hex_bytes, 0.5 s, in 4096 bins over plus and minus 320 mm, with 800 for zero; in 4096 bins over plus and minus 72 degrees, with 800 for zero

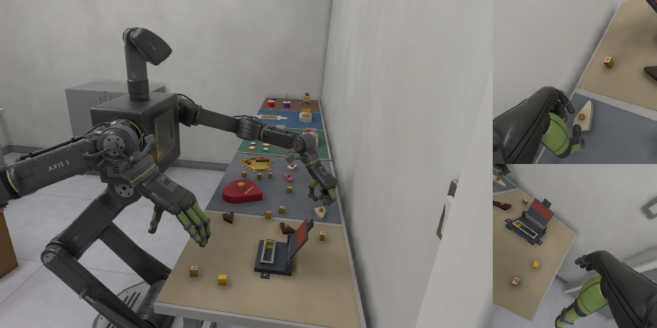R -133 409 604, 0 100 0, 99 0 -16, 96, tips 15 -12 123, 21 106 124, 4 106 125, -13 107 122, -28 104 102. L 278 576 1044, -1 100 -1, -71 0 70, 12, tips 17 -28 106, 17 -66 108, 6 -44 74, -10 -40 66, -21 -39 59. Base. Camera 611, 1 38 92, 100 -3 0

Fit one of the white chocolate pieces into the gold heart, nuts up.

8038007FF80080080000080080080080080080080080080080080080080080080081C7C081E800803850DF3800800800800800800800800800800800800800800800800800800
